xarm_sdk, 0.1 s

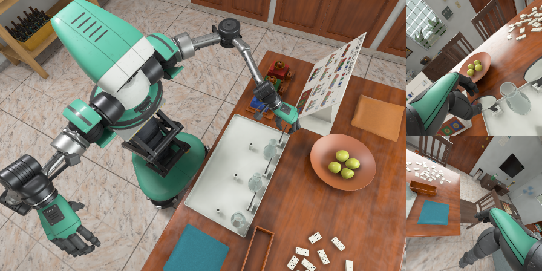R 397 -418 435, -1 0 -100, 94 -34 -1, 96, tips 15 -12 123, 21 106 124, 4 106 125, -13 107 122, -28 104 102. L 638 299 154, 11 2 -99, -98 -17 -11, 24, tips 15 -27 124, 23 -66 125, 6 -66 125, -10 -40 66, -21 -39 59. Base. Camera 755 -260 1092, -36 31 -88, 78 62 -10
right.set_servo_cartesian([397.2, -417.5, 434.7, -179.7, 0.4, 70.1])
right.set_gripper_position(850)
right.move_thumb(15.0, -12.1, 123.1)
right.move_index(21.1, 105.7, 124.2)
right.move_middle(4.0, 106.3, 125.3)
right.move_ring(-12.5, 106.7, 121.6)
right.move_little(-28.1, 104.4, 102.2)
left.set_servo_cartesian([638.3, 299.1, 154.4, -173.5, 0.2, -80.4])
left.set_gripper_position(216)
left.move_thumb(15.4, -26.8, 124.2)
left.move_index(23.3, -66.2, 125.5)
left.move_middle(6.1, -66.2, 125.1)
left.move_ring(-10.0, -40.4, 65.9)
left.move_little(-21.3, -39.1, 59.3)
base.move(0.0, 0.0, 0.0)

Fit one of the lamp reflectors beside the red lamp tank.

right.set_servo_cartesian([397.2, -417.5, 434.8, -179.7, 0.4, 70.1])
right.move_thumb(14.9, -12.0, 123.1)
right.move_index(21.1, 105.6, 124.3)
right.move_ring(-12.6, 106.7, 121.6)
left.set_servo_cartesian([638.6, 299.0, 139.0, -173.4, 0.2, -80.4])
left.set_gripper_position(145)
left.move_thumb(15.4, -30.8, 124.2)
left.move_index(23.3, -61.2, 125.5)
left.move_middle(6.1, -61.2, 125.1)
left.move_ring(-10.0, -40.4, 65.8)
left.move_little(-21.1, -39.2, 59.0)
